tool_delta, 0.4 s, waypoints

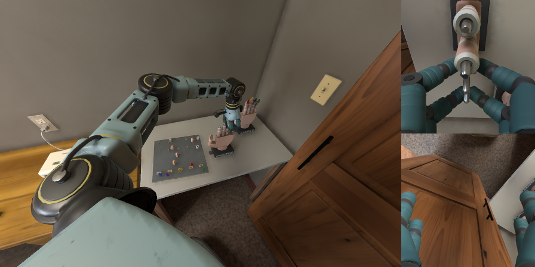R 364 47 66, 0 100 0, -78 0 63, 112, tips 19 -66 131, 19 66 131, -19 66 131, -19 -66 131. L 155 473 502, 10 99 1, -28 2 96, 12, tips 18 14 130, 19 -15 130, -19 -6 128, -19 6 128. Base. Head 39 46. Camera 652, 0 71 70, 100 0 0

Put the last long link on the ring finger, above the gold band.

R500500500 L500500493500500500512t500507500i500492500m500490501r500509501 B500500500 E499500
